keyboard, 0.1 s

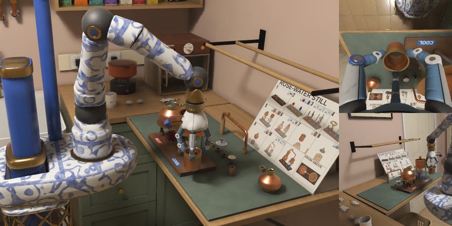R 93 587 1085, 1 100 0, 14 0 99, 52, tips 0 -33 146, 31 17 146, -30 18 146. Base. Camera 708, 1 38 92, 100 -3 0

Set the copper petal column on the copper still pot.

> a11 r12 w2 x15
